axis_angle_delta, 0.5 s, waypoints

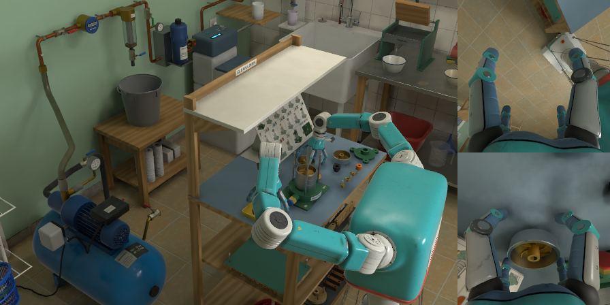R 514 -569 24, 11 13 -99, -12 99 12, 116, tips 0 -59 123, 50 0 123, 0 71 123, -71 0 123. L 417 179 312, 0 0 -100, 0 -100 0, 126, tips 0 73 123, 73 0 123, 0 -73 123, -73 0 123. Base. Camera -156 1532 1486, 39 -74 -55, -88 -47 0

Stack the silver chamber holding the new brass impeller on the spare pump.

right position: 0.0 0.0 0.0; gripper: 10.6; thumb: 0.0 1.0 0.0; index: -2.2 0.0 0.0; middle: 0.0 0.0 0.0; ring: 0.1 0.0 0.0
left position: 0.0 0.0 0.0
base: 0.0 0.0 0.0
